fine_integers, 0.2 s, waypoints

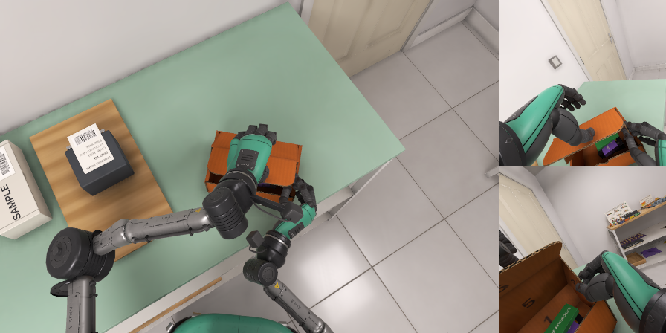R 545 -93 117, 94 17 -29, 25 -93 26, 0, tips 15 39 124, 21 55 127, 5 50 124, -12 48 120, -27 48 109. L 550 -23 236, 32 -19 -93, -94 8 -34, 51, tips 15 -15 124, 21 -82 126, 4 -82 125, -12 -82 122, -28 -85 109. Base. Camera 256 0 962, 35 1 -94, 9 -100 2
54531,-9342,11685,24073,5564,18407,0,1456,3923,12405,2052,5488,12671,478,5017,12371,-1155,4790,12026,-2744,4832,10943,54968,-2297,23563,-19904,22212,-5478,5139,1530,-1547,12407,2134,-8178,12576,434,-8195,12549,-1236,-8210,12153,-2757,-8454,10910,0,0,0

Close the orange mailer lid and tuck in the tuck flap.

54810,-8900,10752,24319,5812,18166,0,1557,7278,10598,1892,2630,11201,494,4462,12096,-1194,4701,11991,-2731,4780,10849,55027,-2213,21084,-20331,22562,-4813,5649,1520,-1029,12515,2115,-8249,12530,438,-8163,12542,-1226,-8195,12154,-2780,-8399,10926,4,8,2
